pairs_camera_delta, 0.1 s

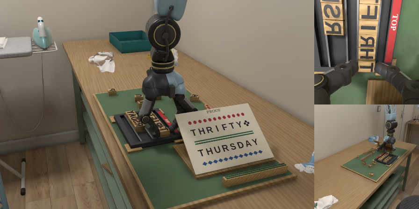R 20 67 892, 2 90 43, 93 -17 31, 26, tips 0 -26 176, 30 103 172, 0 23 178, -30 103 172. Camera 484, 1 -91 -41

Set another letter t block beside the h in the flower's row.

position x=+0 y=+4 z=+2 grip=-15 thumb thumb_x=+0 thumb_y=+4 thumb_z=-1 index index_x=+0 index_y=+0 index_z=+0 middle middle_x=+0 middle_y=-6 middle_z=-2 ring ring_x=+0 ring_y=+0 ring_z=+0
